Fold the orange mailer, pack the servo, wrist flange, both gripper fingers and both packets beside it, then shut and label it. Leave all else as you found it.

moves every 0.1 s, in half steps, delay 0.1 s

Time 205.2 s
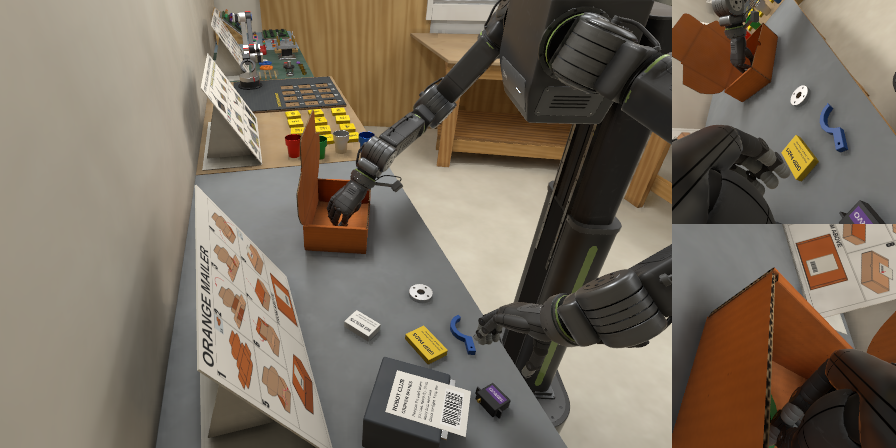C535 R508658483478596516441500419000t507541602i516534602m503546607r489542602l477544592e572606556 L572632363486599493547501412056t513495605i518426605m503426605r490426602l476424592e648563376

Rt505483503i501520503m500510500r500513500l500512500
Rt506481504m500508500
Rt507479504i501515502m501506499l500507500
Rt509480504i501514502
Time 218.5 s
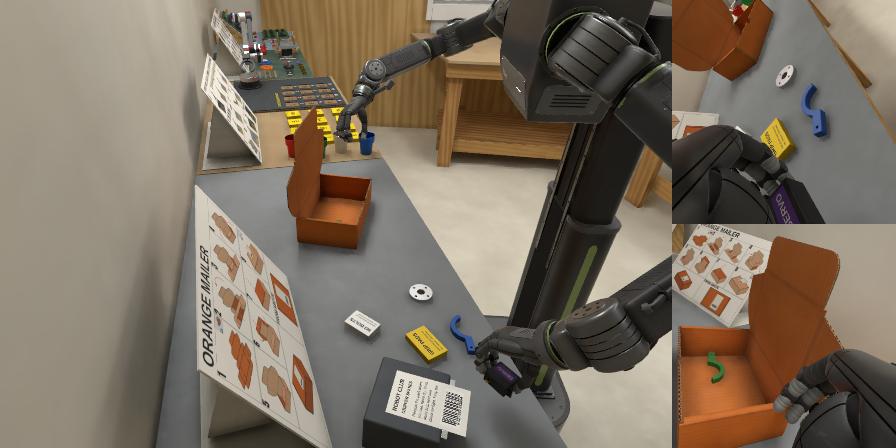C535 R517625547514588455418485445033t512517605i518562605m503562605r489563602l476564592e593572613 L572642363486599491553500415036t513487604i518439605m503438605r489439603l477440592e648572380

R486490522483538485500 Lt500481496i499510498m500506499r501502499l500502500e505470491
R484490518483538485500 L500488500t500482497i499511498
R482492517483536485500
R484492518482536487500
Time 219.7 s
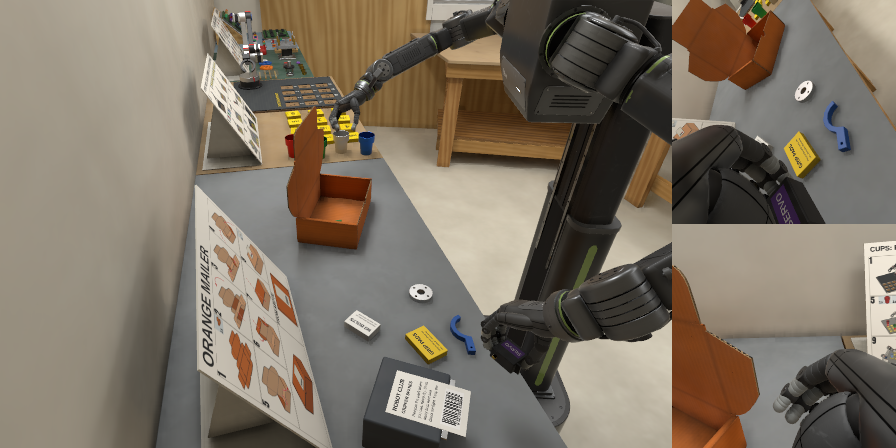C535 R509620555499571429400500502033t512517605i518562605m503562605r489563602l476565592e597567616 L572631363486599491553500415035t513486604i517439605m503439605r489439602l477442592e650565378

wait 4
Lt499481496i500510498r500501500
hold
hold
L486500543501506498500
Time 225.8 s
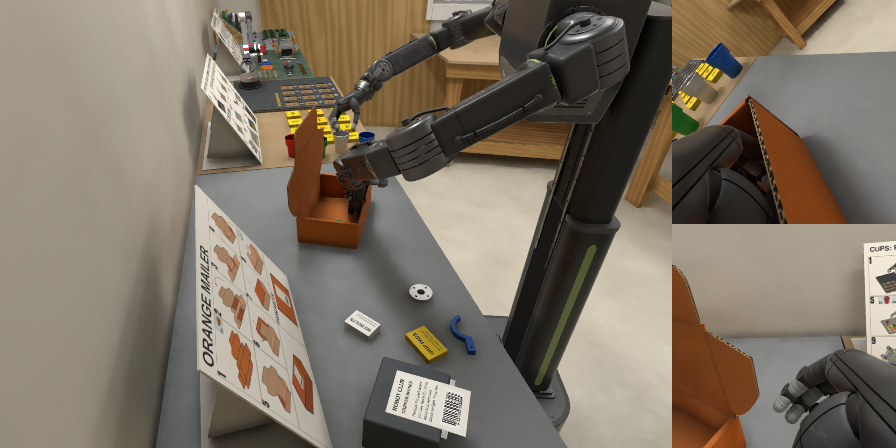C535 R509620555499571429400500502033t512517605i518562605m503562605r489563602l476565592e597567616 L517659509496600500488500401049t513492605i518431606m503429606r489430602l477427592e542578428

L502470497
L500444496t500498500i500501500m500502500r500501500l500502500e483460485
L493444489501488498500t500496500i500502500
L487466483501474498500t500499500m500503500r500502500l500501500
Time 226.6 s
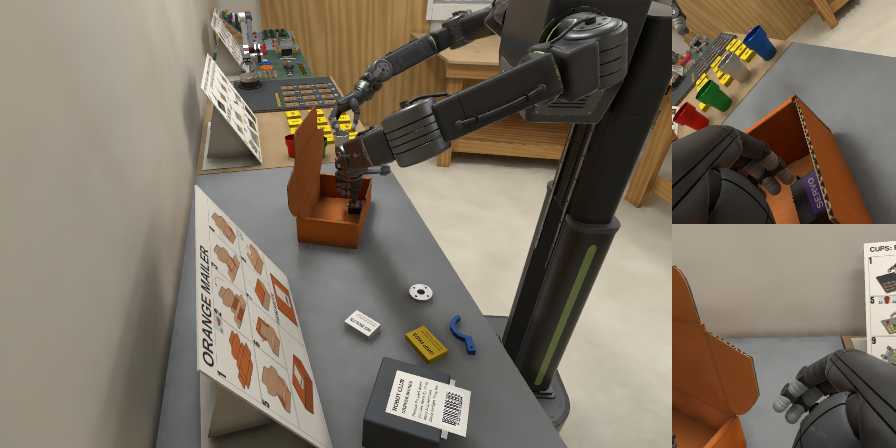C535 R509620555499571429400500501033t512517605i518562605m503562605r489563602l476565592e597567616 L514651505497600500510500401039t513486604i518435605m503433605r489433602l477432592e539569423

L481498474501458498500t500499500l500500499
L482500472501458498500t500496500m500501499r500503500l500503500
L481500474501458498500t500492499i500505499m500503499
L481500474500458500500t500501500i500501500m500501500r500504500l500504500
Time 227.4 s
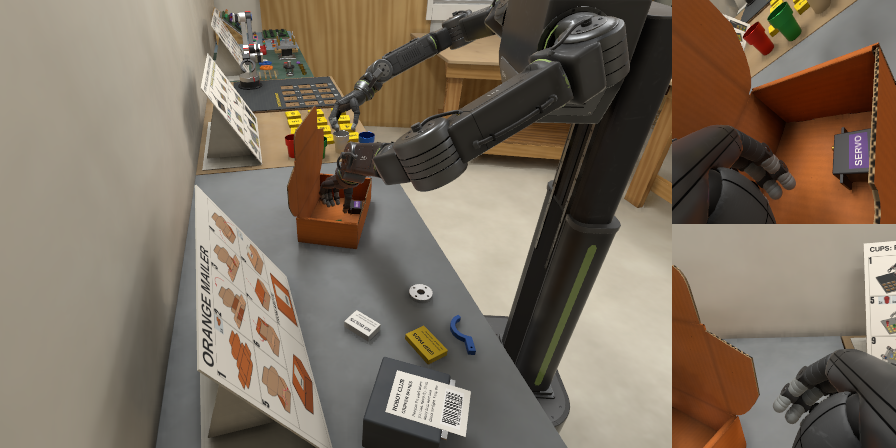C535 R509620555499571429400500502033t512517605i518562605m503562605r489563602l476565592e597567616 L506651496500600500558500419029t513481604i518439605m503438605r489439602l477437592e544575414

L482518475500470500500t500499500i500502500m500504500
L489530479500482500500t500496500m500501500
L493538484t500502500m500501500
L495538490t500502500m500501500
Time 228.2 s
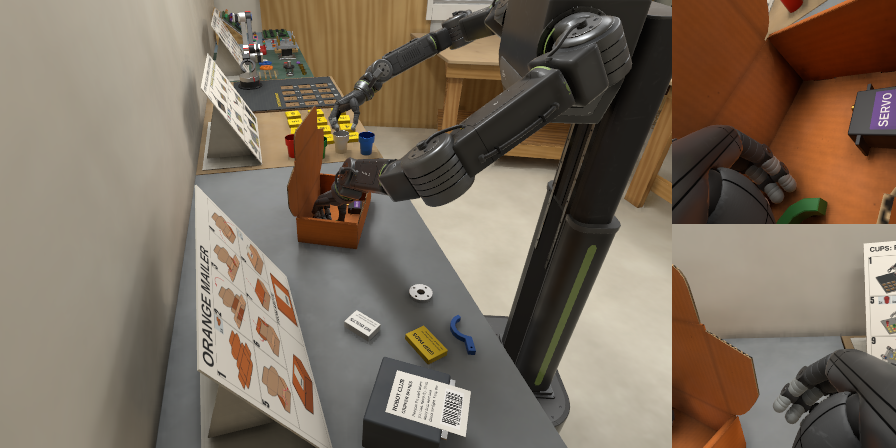C535 R509620555499571429400500502033t512517605i518562605m503562605r489563602l476565592e597567616 L501659491500600500572500430026t513480604i518441605m503441605r489441602l477439592e548582414

Lt500496500i500504500m500504500r500505500l500505500
Li500504500m500504500r500505500l500505500
Lt500497500i500504500m500504500r500505500l500505500
Lt500497500i500504500m500504500r500505500l500505500
Lt500497500i500504500m500504500r500506500l500505500
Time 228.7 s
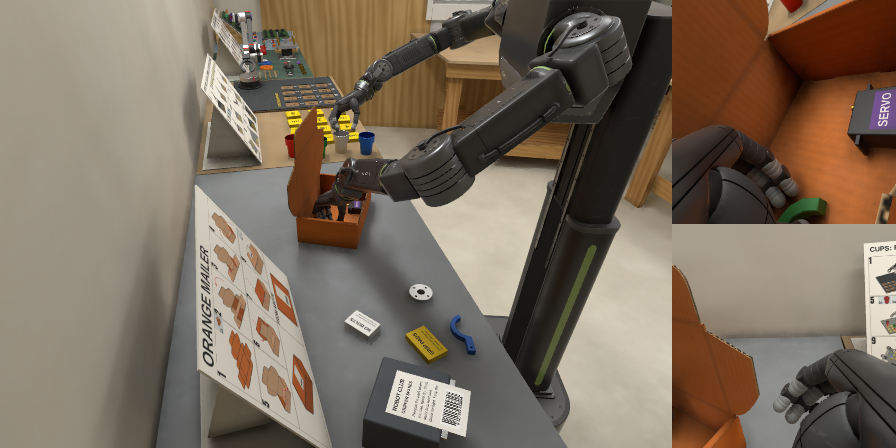C535 R509620555499571429400500502033t512517605i518562605m503562605r489563602l476565592e597567616 L502659491500600500572500430018t513476604i518446605m503446605r489446602l477445592e548582414

Lt500497500i500504500m500504500r500506500l500505500
Lt500497500i500504500m500504500r500506500l500505500
Lt500496500i500504500m500505500r500506500l500505500
Li500505500m500505500l500505500
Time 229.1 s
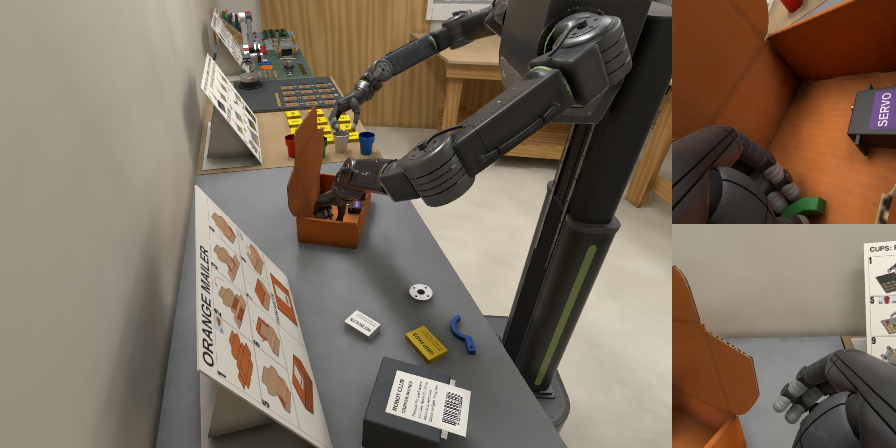C535 R509620555499571429400500502033t512517605i518562605m503562605r489563602l476565592e597567616 L502659491500600500572500430009t513473604i518450605m503451605r489454602l477451592e548582414

Lt500496500i500505500m500505500
Lt500498500i500501500m500500499
Lt500492497i500503498m500501499l500501500
Lt501486495i499506497m500502498
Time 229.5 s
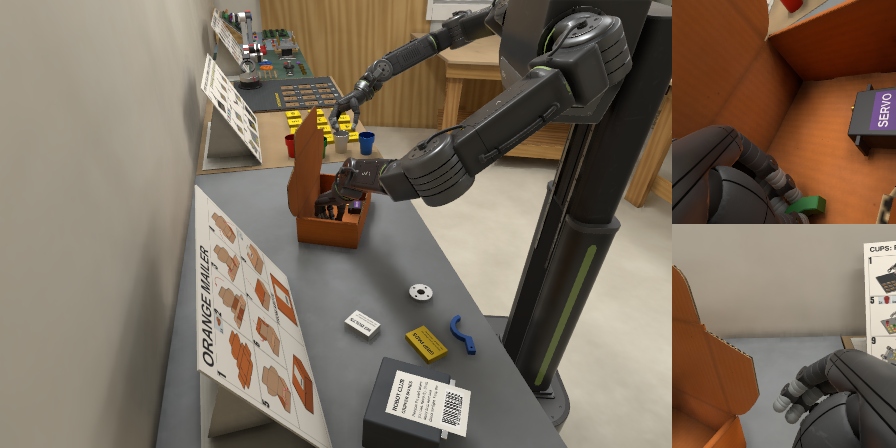C535 R509620555499571429400500502033t512517605i518562605m503562605r489563602l476565592e597567616 L501659491500600500572500430005t513471605i518454606m503454606r489458602l477456592e548582414

Lt501485494m500504498
L506496506502510501500i499509497m500505498r500501500l500501500
L510494511502524501500
L512496507500534500500t501488496i500510496m501505498
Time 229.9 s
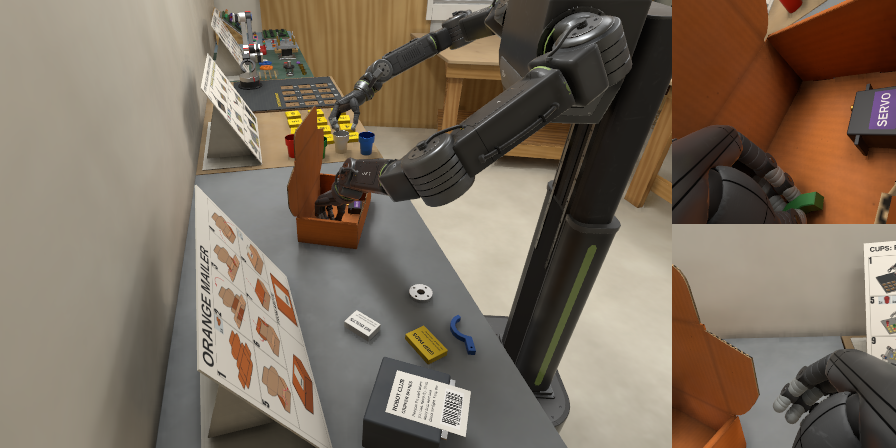C535 R509620555499571429400500502033t512517605i518562605m503562605r489563602l476565592e597567616 L502659491500600500571500429003t513468604i517452606m503454605r489458602l477457592e548582414

L511496502500540500500e470452515
L511498497500542500500e465442519
L510496492500542500500e465440523
L508498491500540500500e472452523
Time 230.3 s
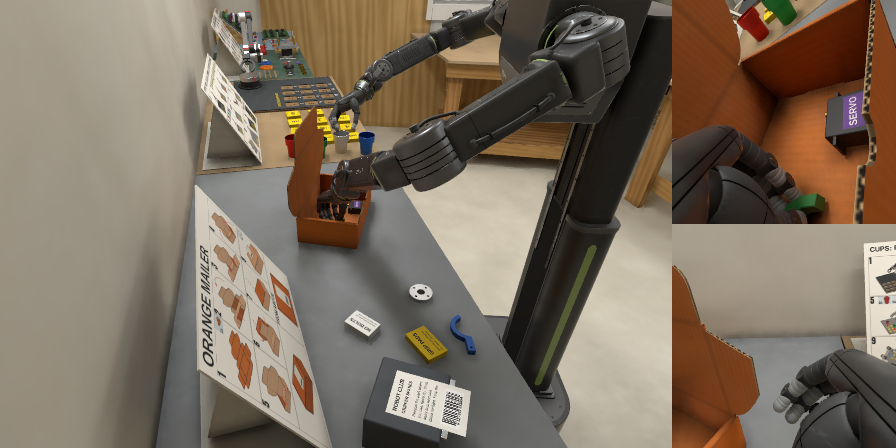C535 R509620555499571429400500502033t512517605i518562605m503562605r489563602l476565592e597567616 L504659492500600500552500415003t513469604i518454605m504454605r489459602l477457592e543575416

L508496491500538500500e487478513
L509498494500540500500
L510498495500542500500
L511498493500542500500
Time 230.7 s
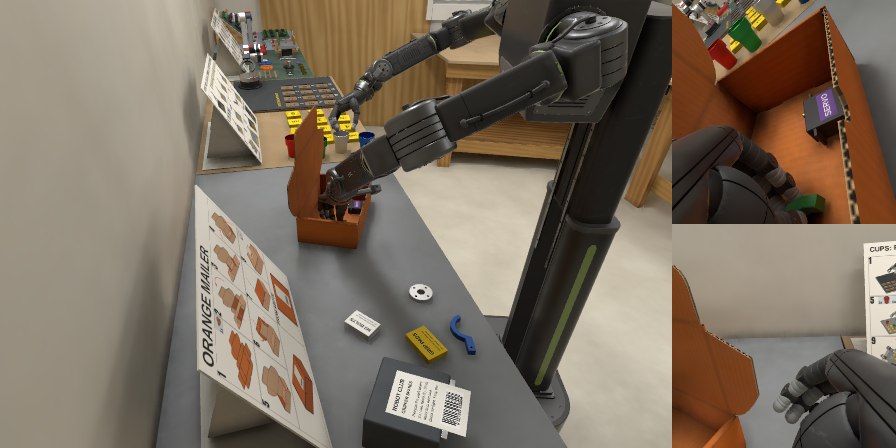C535 R509620555499571429400500502033t512517605i518562605m503562605r489563602l476565592e597567616 L504659491500600499530499405003t513469604i518454605m504454605r489459602l477457592e540570418

L510498492502542501500
L508498491502542501500
L507498492502542501500
L509500494500542500500t502486495i499508497
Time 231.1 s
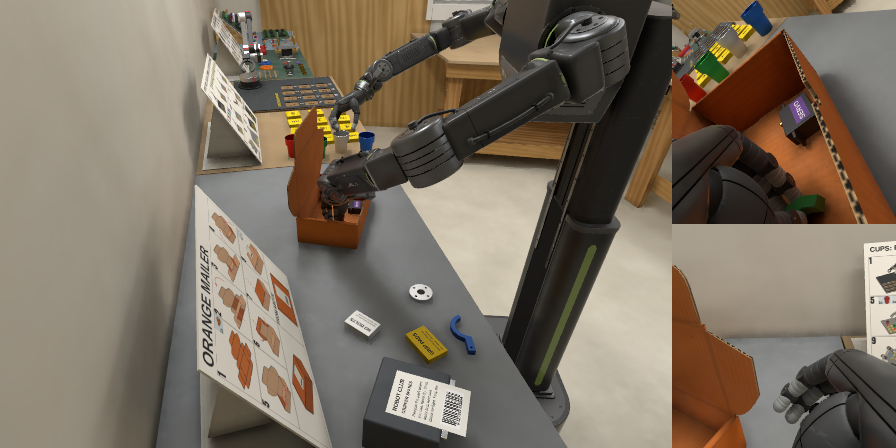C535 R509620555499571429400500502033t512517605i518562605m503562605r489563602l476565592e597567616 L506659490500600500504500400003t513469604i518454605m504454605r489459602l477457592e543576417

L509500494500538500500t502490497i499506498m500503499
L506500494500526500500t501497499i500502499m500501499
Lt500501500i500500499m500499500r500499500l500499500
L502498497500504500500t500501500i500499500r500498500l500498500
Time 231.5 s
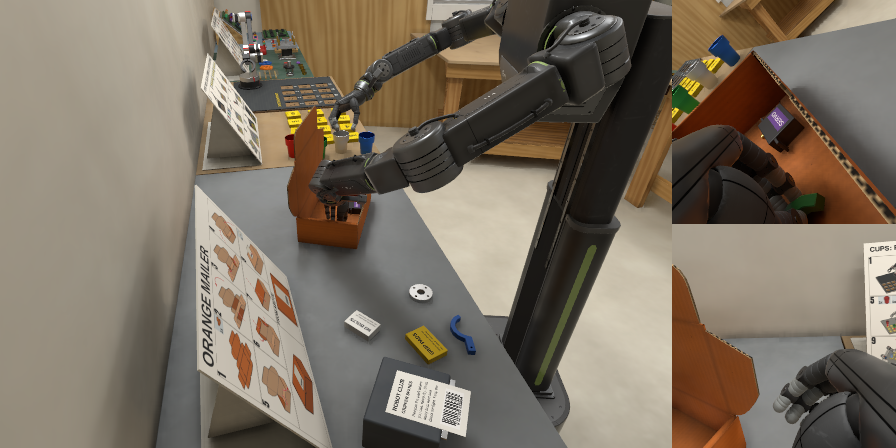C535 R509620555499571429400500502033t512517605i518562605m503562605r489563602l476565592e597567616 L507659489500600500481500402004t513470604i518453605m503454605r489459602l477457592e544579420

Lt500502500i500498500m500498500r500497500l500497500
Lt500502500i500498500m500497500r500497500l500497500
Lt500506500i500494500m500493500r500493500l499493500
Lt500506500i500493500m500492500r500486500l500491500
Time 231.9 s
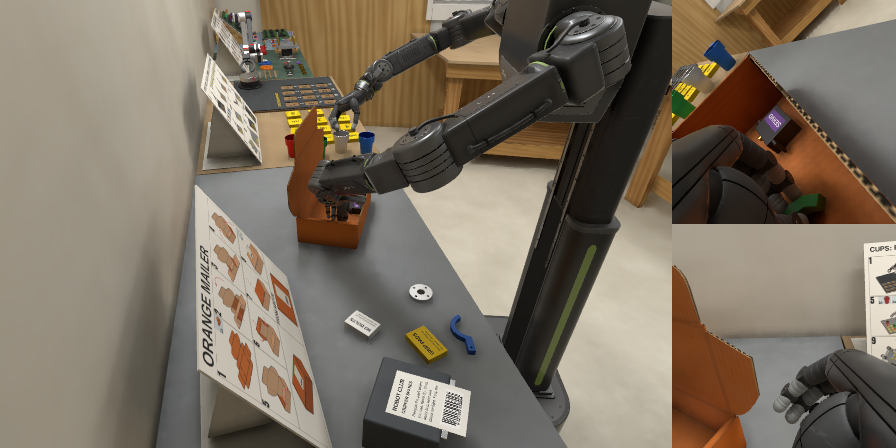C535 R509620555499571429400500502033t512517605i518562605m503562605r489563602l476565592e597567616 L507659489500600500479500402008t513472604i518451605m503451605r489456602l477454592e544579420

Lr500489500l500491500
Ll500493500
Li499499500l500495500
hold
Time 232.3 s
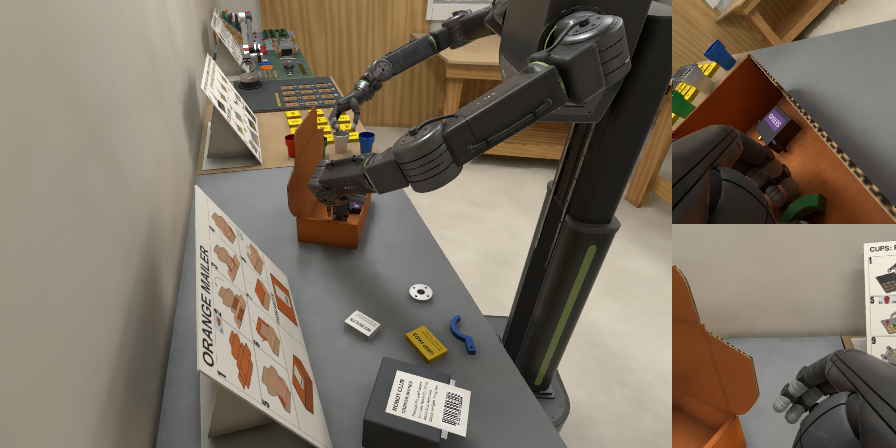C535 R509620555499571429400500502033t512517605i518562605m503562605r489563602l476565592e597567616 L507659489500600500479500402021t513478604i518444605m503444605r489444602l477444592e544579420

hold
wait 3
R503498495
hold
hold
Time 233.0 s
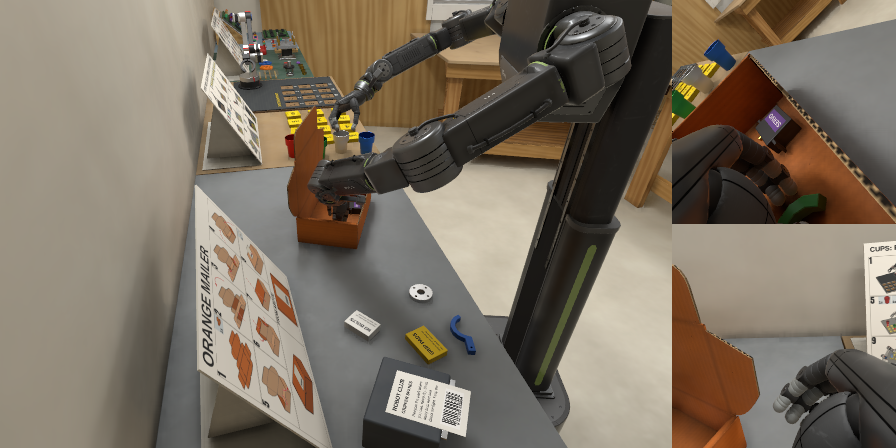C535 R509620555499571429400500502033t512517605i518562605m503562605r489563602l476565592e597567616 L507659489500600500479500402022t513478604i517444605m503443605r489443602l477441592e544579420

hold
L503478499e491482495
L503454499
L501432498
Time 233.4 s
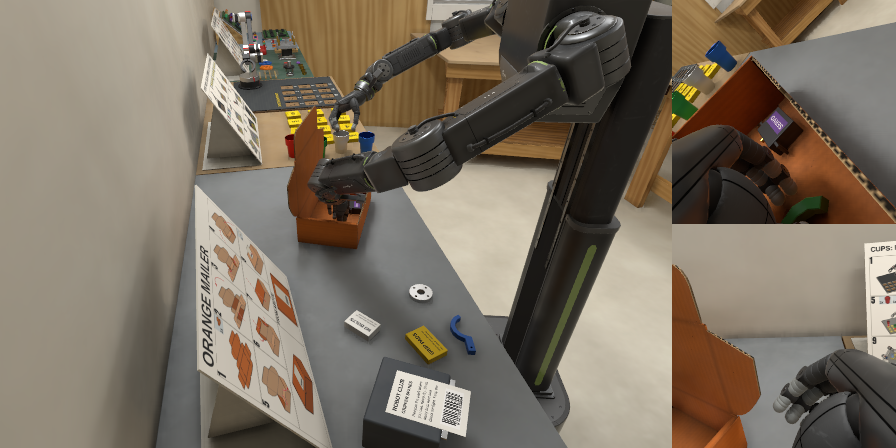C535 R509620555499571429400500502033t512517605i518562605m503562605r489563602l476565592e597567616 L507657489500600500479500402022t513478604i517444605m503443605r489443602l477441592e544578420

L502422497
L502414497
L503412495501498498500t500502500i500498500m500498500r500498500l500498500e489444472
L506416483501490498500e495442462
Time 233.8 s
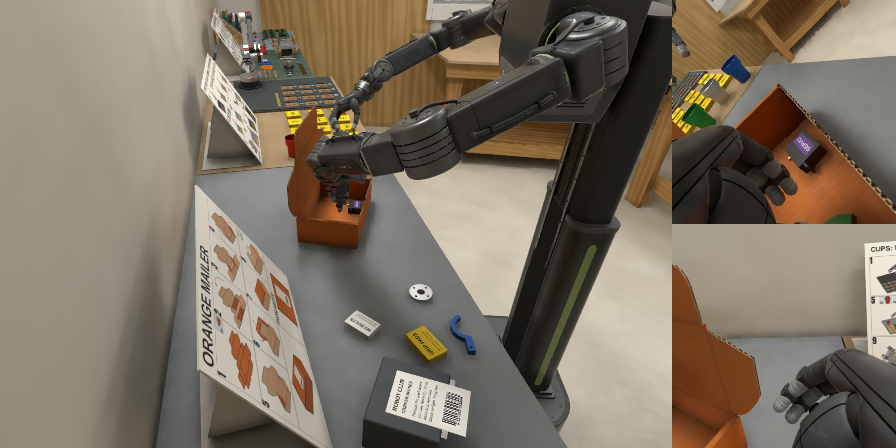C535 R509620555499571429400500501033t512517605i518562605m503562605r489563602l476565592e597567616 L507643489499600500479500402022t513478604i517444605m503443605r489443602l477441592e542570414

L512428465500478500500t500503500i500497500m500498500r500497500l500497500e508448444
L518452448500468500500t500503500i500497500m500497500r500497500l500497500e523460432
R502498497 L521476435501462498500i500497500e532468428
L522492429501458498500t500504500i500496500m500496500r500496500l500496500
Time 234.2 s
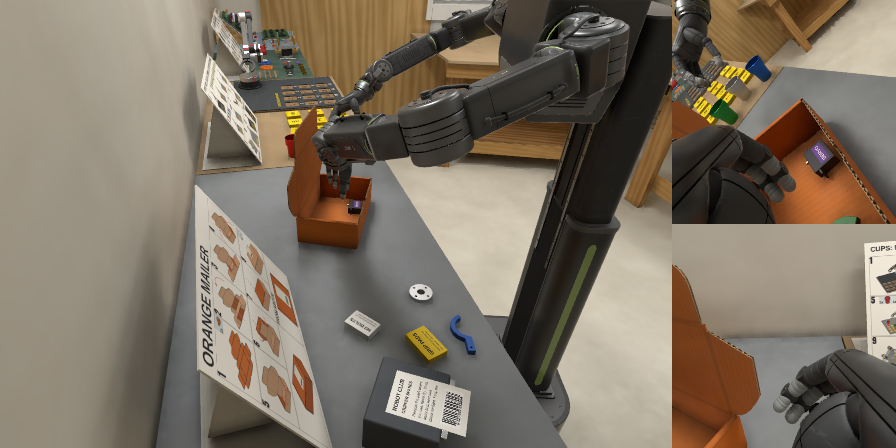C535 R509620555499571429400500501033t512517605i518562605m503562605r489563602l476565592e597567616 L509632483499600500494500400028t513481604i517440605m503440605r489439602l477438592e543560404

L522498429499456497500t500503500r500498500l500498500
L521498431500456500500t500505500i500495500m500495500r500495500l500495500
L521500431500456500500t500503500i500498500m500498500r500498500l500498500
L523498432500456500500t500506500i500495500m500495500r500495500l500495500
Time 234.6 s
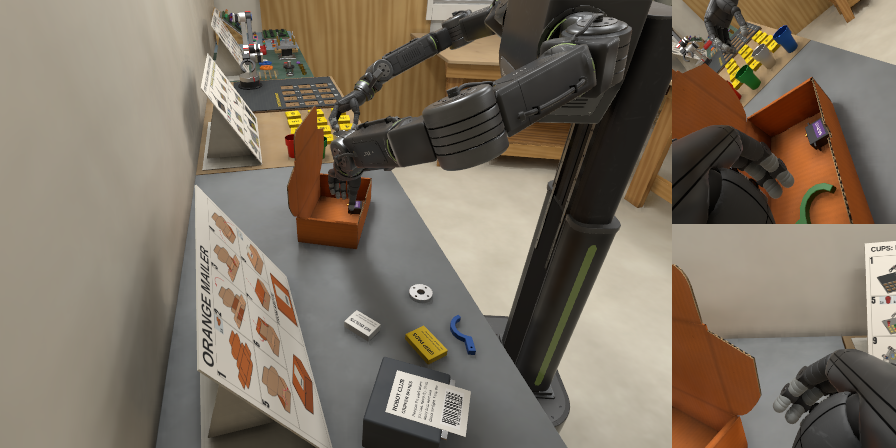C535 R509620554499571429400500501033t512517605i518562605m503562605r489563602l476565592e597567616 L512631470499600500521500402037t513485604i517435605m503435605r489435602l477433592e550555392

L524500430501456498500t500502500i500498500m500498500r500498500l500498500
L524498430501456498500t500505500i500495500m500495500r500494500l501497500
L524500430500456500500t500502500i500498500m500498500r500498500l500498500
L524500433500456500500t500505500i500495500m500495500r500495500l500496500
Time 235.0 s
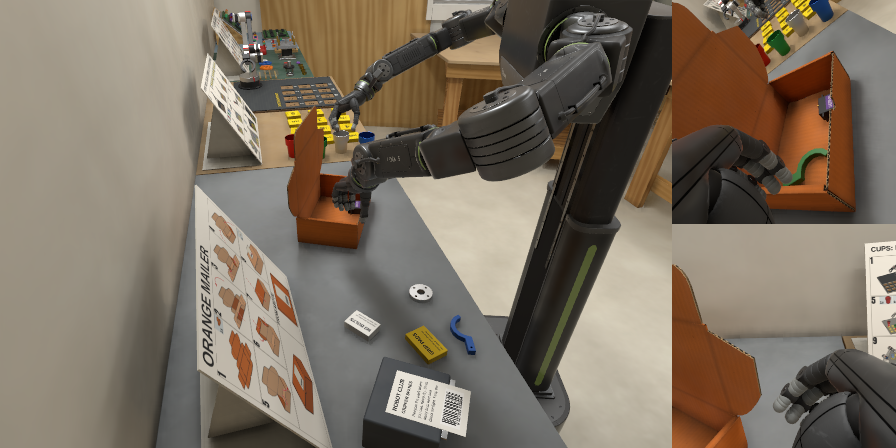C535 R509620554499571429400500501033t512517605i518562605m503562605r489563602l476565592e597567616 L516631457500600500547501412046t513490604i517431605m503431605r489430602l477430592e559552382

L526500434498456499500t500502500i500498500m500498500r500498500l500498500
L528500435498456499500t500505500i500496500m500496500r500496500l500498500
L531500434500456500500t500502500i500498500m500498500r500498500l500498500
L534500436500456500500t500504500i500497500m500496500r500497500l500497499
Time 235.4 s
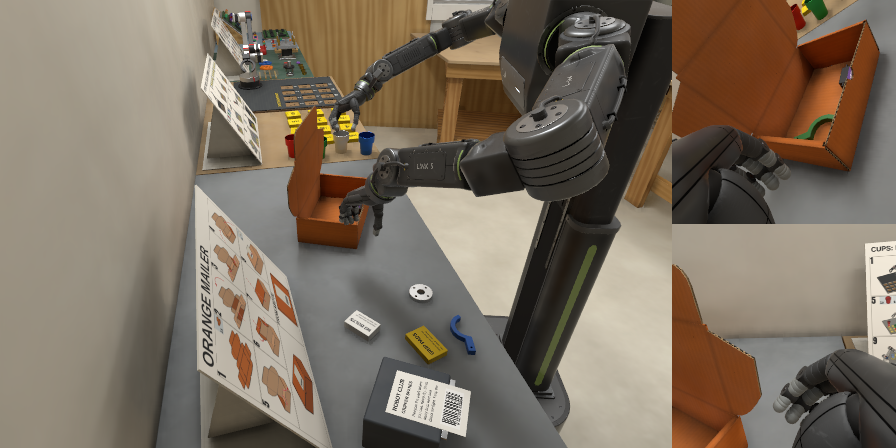C535 R509620554499571429400500501033t512517605i518562605m503562605r489563602l476565592e597567616 L520631445500600500569500428054t512494604i517427605m503427605r489427603l477426592e572554373

L536498437500456500500t500502500m500498500
L539498440500456500500t500502500i500498500m500498500r500498500l500497499
L541500441500456500500
L543500442500456500500t500501500
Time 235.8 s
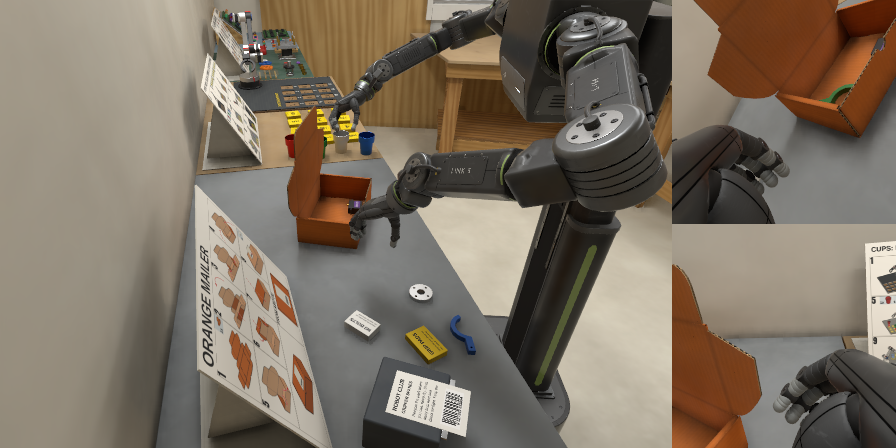C535 R509620554499571429400500501033t512517605i518562605m503562605r489563602l476565592e597567616 L527631434500600500586500450059t512497604i518425605m503425605r489424603l477424591e584554368

L543500442500456500500
L544500443500456500500
L546500444498456499500
L546500444498456499500
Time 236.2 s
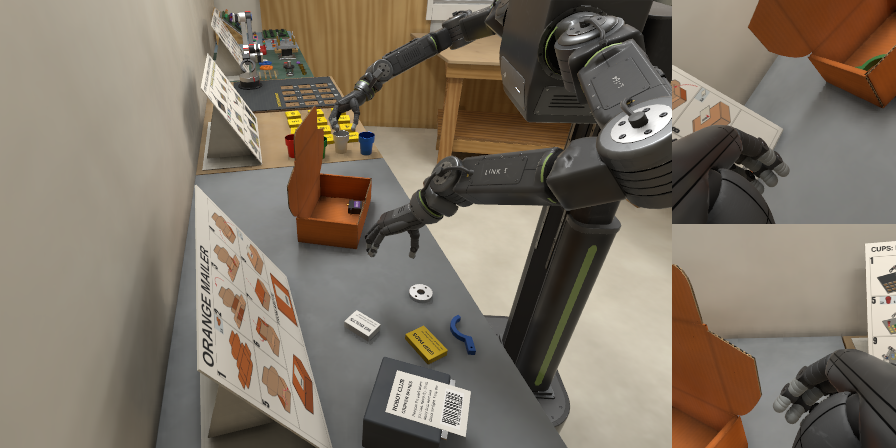C535 R509620554499571429400500501033t512517605i518562605m503562605r489563602l476565592e597567616 L534631423499600501597501475060t512497604i518424605m503424605r489424603l477422591e595551364

L545500445500456500500
L546500444500456500500
L546500444500456500500
L546500444498456499500
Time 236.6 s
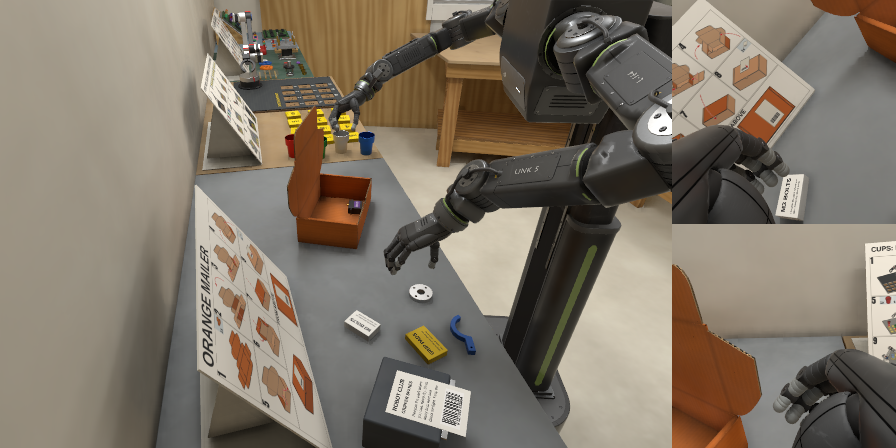C535 R509620554499571429400500501033t512517605i518562605m503562605r489563602l476565592e597567616 L543631412499600500600501506060t512497604i518424605m503424605r489424603l477422591e605545363

L544500443498456499500
L544500443500456500500e540484499
L546500444500456500500
L546498444500456500500
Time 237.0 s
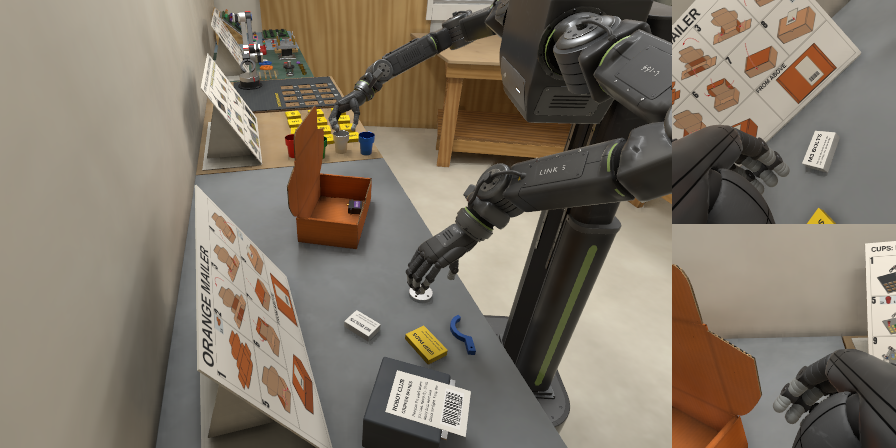C535 R509620554499571429400500502033t512517605i518562605m503562605r489563602l476565592e597567616 L550631403499600500595500530060t512497604i518424605m503424605r489424603l477422591e610543363

L544498447498460499500
L530500462498472499500
hold
hold
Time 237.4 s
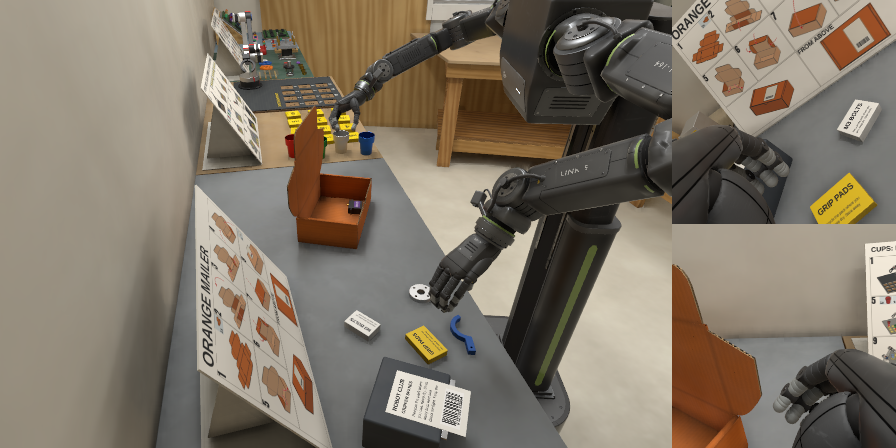C535 R509620554499571429400500502033t512517605i518562605m503562605r489563602l476565592e597567616 L556631394500600500586500550060t512497604i518424605m503424605r489424603l477422591e616540363

hold
hold
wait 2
L503498502
hold
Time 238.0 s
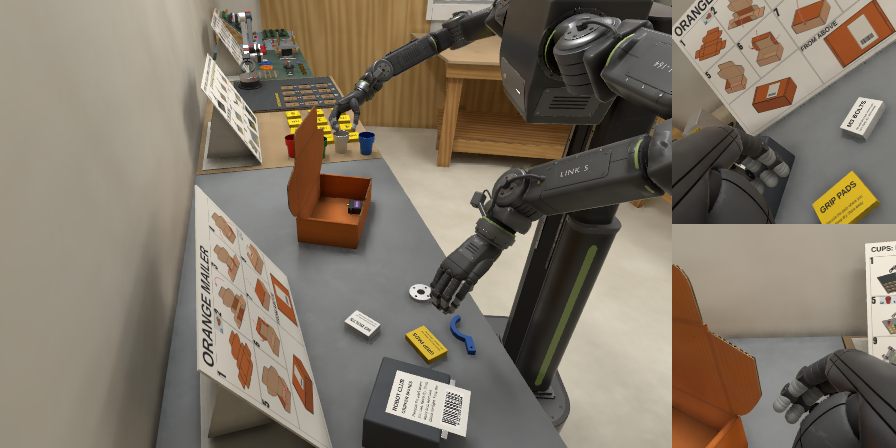C535 R509620554499571429400500502033t512517605i518562605m503562605r489563602l476565592e597567616 L557631394500600500586500551060t512497604i518424605m503424605r489424603l477422591e616539363

hold
L502500501
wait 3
L483532497
L464564494
L451588491
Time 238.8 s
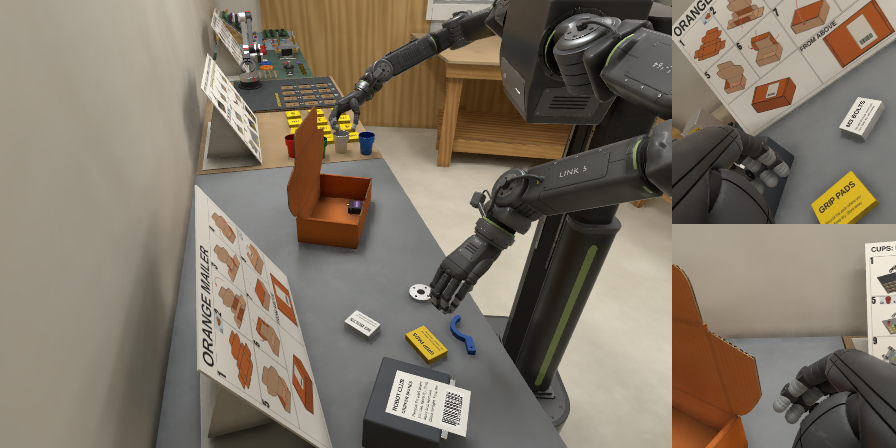C535 R509620554499571429400500502033t512517605i518562605m503562605r489563602l476565592e597567616 L556633394500600500586500551060t512497604i518424605m503424605r489424603l477422591e615540363

L451592491
L468590495
L485584498e431546514
L497570501
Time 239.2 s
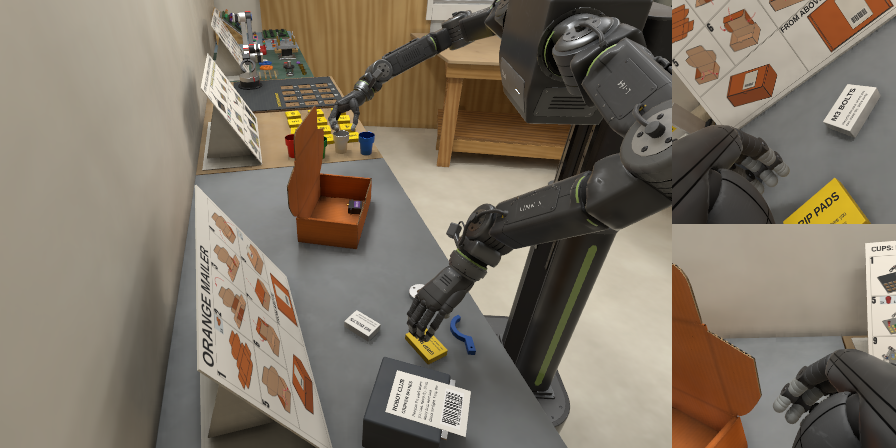C535 R509620554499571429400500502033t512517605i518562605m503562605r489563602l476565592e597567616 L547649393500600500586500551060t512497604i518424605m503424605r489424603l477422591e600551363

L500554500
L503532499500500500500
hold
hold
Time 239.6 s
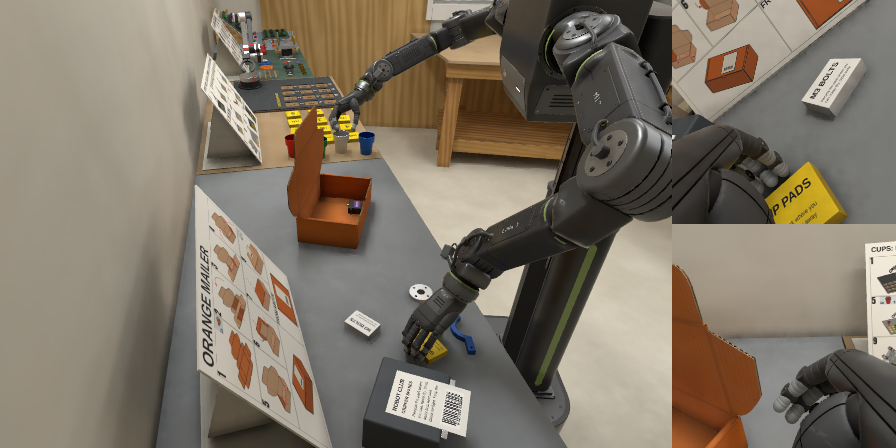C535 R509620554499571429400500501033t512517605i518562605m503562605r489563602l476565592e597567616 L547660393500600500586500551060t512497604i518424605m503424605r489424603l477422591e592557366

Lt500497500i500503500m500503500r500502500l500503501
Lt500491500i500508500m500509500r500508500l500508501
Lt500487500i500512500m500512500r500511500l500512501
Lt500489500i500511500m500511500r500511500l500510500
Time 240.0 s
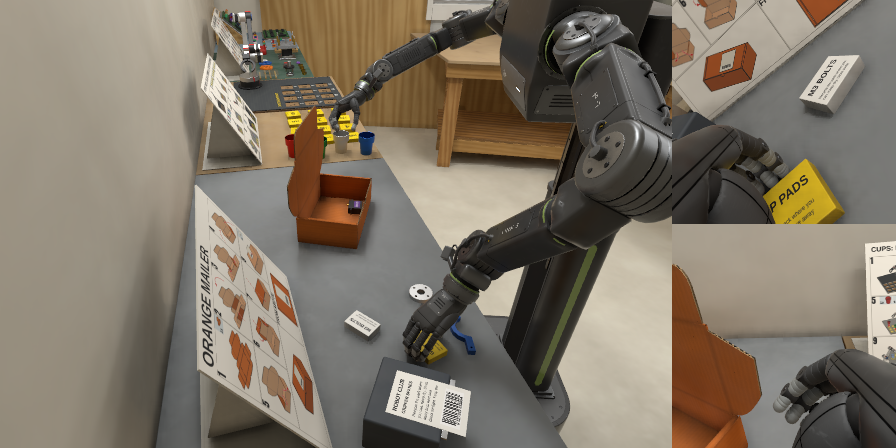C535 R509620554499571429400500502033t512517605i518562605m503562605r489563602l476565592e597567616 L547661393500600500586500551054t512494604i518428605m503427605r489427603l477426592e592557366

Lt500496500i500502500m500501500r500506500l500504500
Lt501489498i500503499m500500499r501502499
Lt501481497i500506499m500501499r501502499
Li500508499m500503499
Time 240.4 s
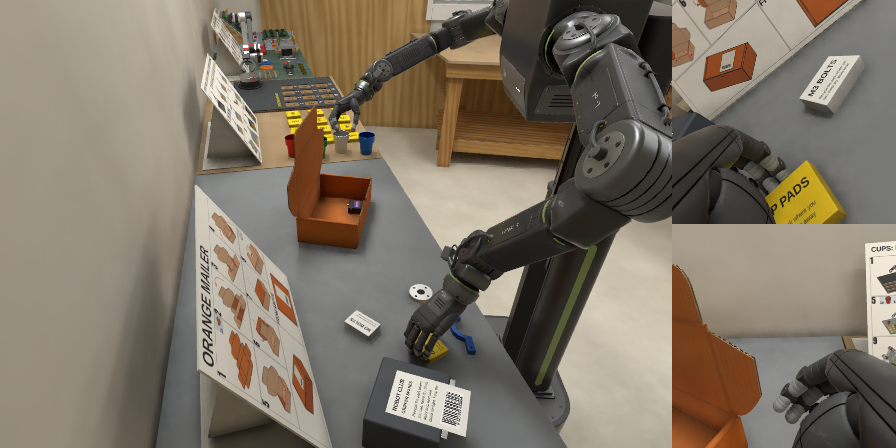C535 R509620554499571429400500502033t512517605i518562605m503562605r489563602l476565592e597567616 L547660393500600500586500551042t513488605i518434605m503433605r489435603l477435592e592557366

L500496500t500482497i500511499m500506499l500503500
L500480500i500512498m500507499r500503500
L502456501
L502420501
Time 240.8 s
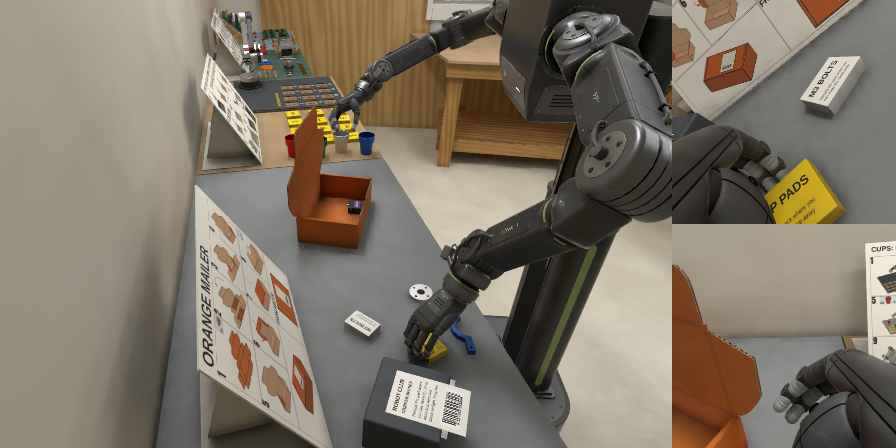C535 R509620554499571429400500502033t512517605i518562605m503562605r489563602l476565592e597567616 L547659393500600500586500551040t513486605i518434605m503434605r489434602l477438592e594555365

L503392499t500482496i500510499m500505499
L502374501
L502376501
L502412501
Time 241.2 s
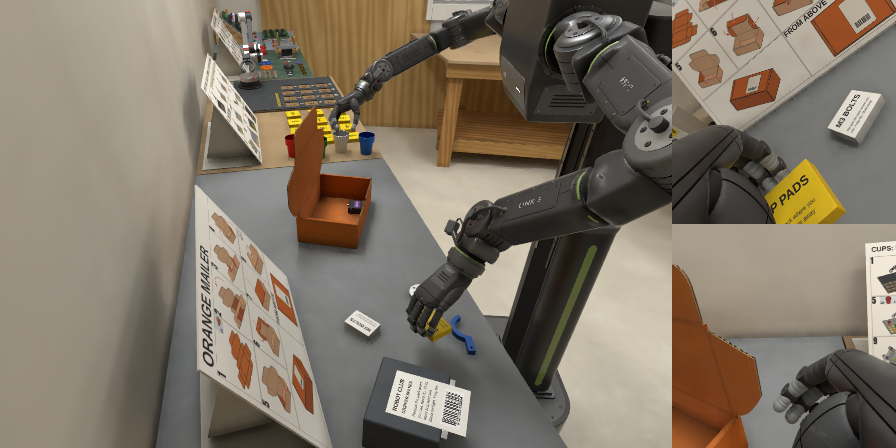C535 R509620554499571429400500501033t512517605i518562605m503562605r489563602l476565592e597567616 L547643393500600500586500551040t513486605i518434605m503434605r489434602l477438592e604547363

L502456501
hold
hold
hold
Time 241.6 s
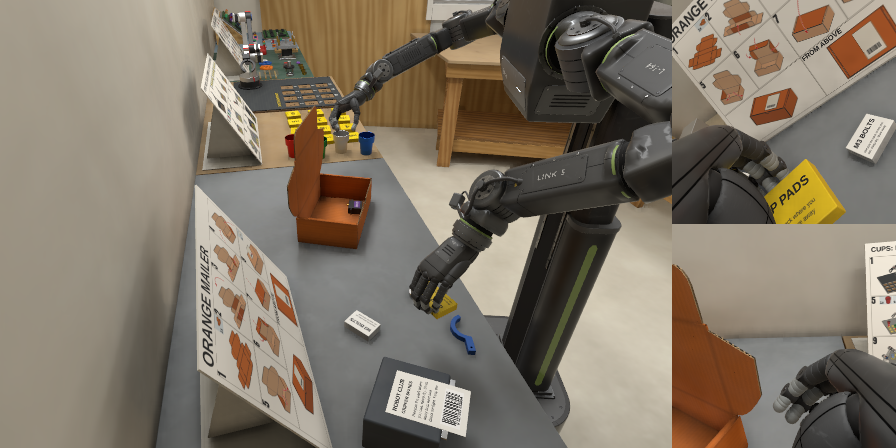C535 R509620554499571429400500502033t512517605i518562605m503562605r489563602l476565592e597567616 L547631393500600500586500551040t513486604i518434605m503434605r489434602l477438592e611542363

hold
hold
R503498502
hold
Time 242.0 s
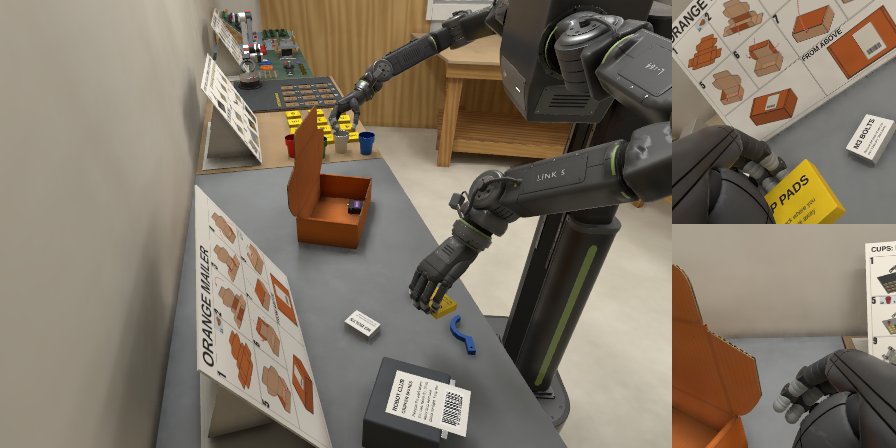C535 R509620554499571429400500502033t512517605i518562605m503562605r489563602l476565592e597567616 L547631393500600500586500551040t513486604i518434605m503434605r489434602l477438592e611542363

hold
R502500501 Lt499482496m501505499
hold
hold
hold
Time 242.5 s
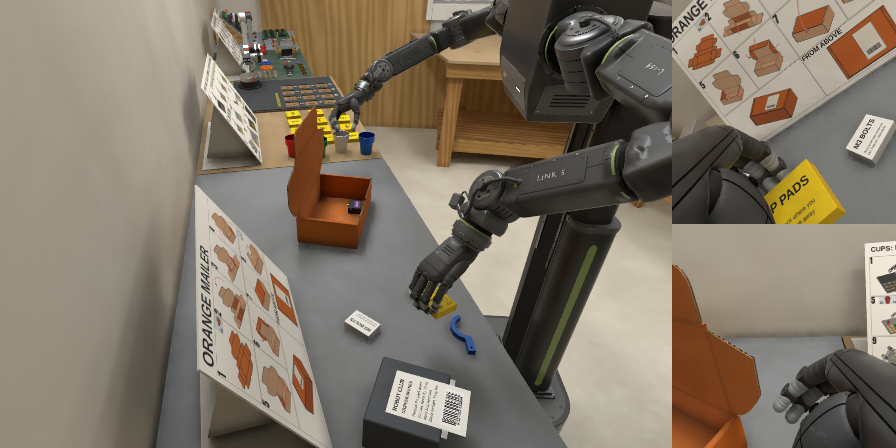C535 R509620555499571429400500502033t512517605i518562605m503562605r489563602l476565592e597567616 L547631393500600500586500551040t513487604i518434605m504434605r489434603l477438592e611542363

L490498529499516502500
L479498557499532502500
L473500579499542502500
L471500583497544501500
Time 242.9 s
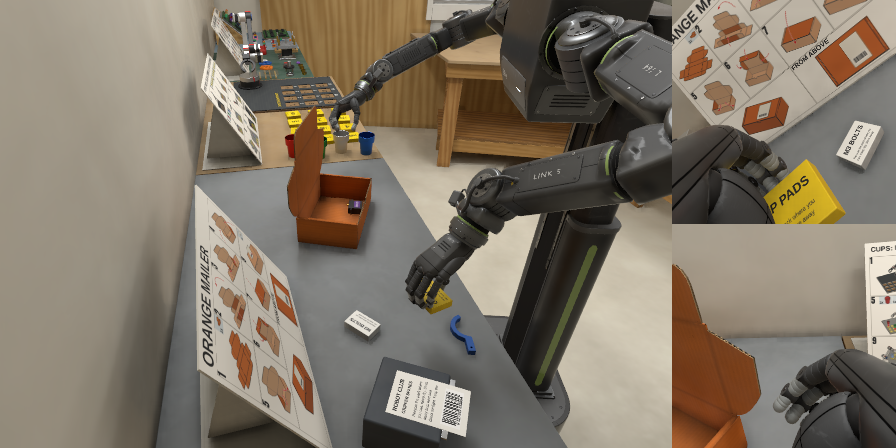C535 R509620555499571429400500502033t512517605i518562605m503562605r489563602l476565592e597567616 L545631397499600500590501543040t512487604i518434605m504434605r489434603l477438592e609543363

L471500583497544501500
L471498583499544502500
L471498583499544502500
L471498583499544502500
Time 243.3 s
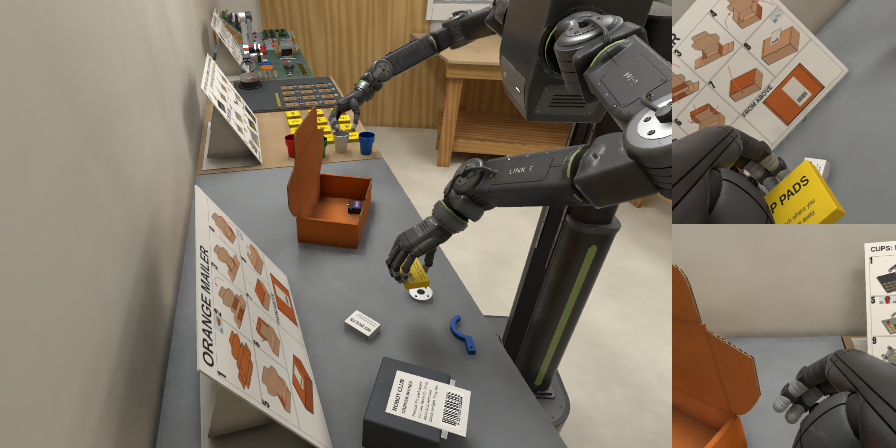C535 R509620555499571429400500502033t512517605i518562605m503562605r489563602l476565592e597567616 L539632412499600498599501517040t512487604i518434605m504434605r489434603l477438592e600548363

L471498583499544502500
L471498583499544502500e437522518
L471498583499544502500e433518522
L471498583498544503500
